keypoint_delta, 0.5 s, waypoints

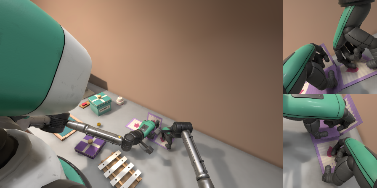R 167 627 474, 1 99 -13, -18 14 97, 17, tips 17 25 106, 17 70 108, 6 44 74, -10 41 66, -21 39 60. L 118 600 537, 50 75 43, -41 64 -65, 13, tips 17 -27 106, 18 -67 107, 6 -43 73, -10 -40 65, -21 -39 59. Base. Camera 628, 3 54 84, 100 -6 0

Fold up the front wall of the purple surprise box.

R500510502501498488499501499t500500501i498512505m500500501r500500500l501500500 L500460500494509491506491509t499510502i500498501m500500501r500500500l500500501 B500500500
